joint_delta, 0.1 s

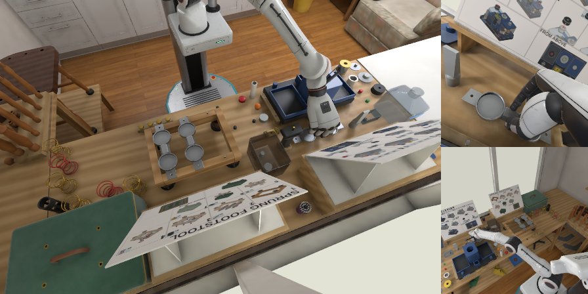R joints -22 61 55 -26 33 33, 859 316 35, 0 15 -99, 100 -6 -1, 6, tips 21 46 177, 22 84 178, 9 63 98, -14 57 86, -30 57 78. Torso joints 515. Base. Camera 1149 -249 798, -44 15 -89, 36 93 -2

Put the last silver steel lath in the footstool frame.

R489470488439572560494t506542483i508460481m500500496r500501496l500501498 B500500500
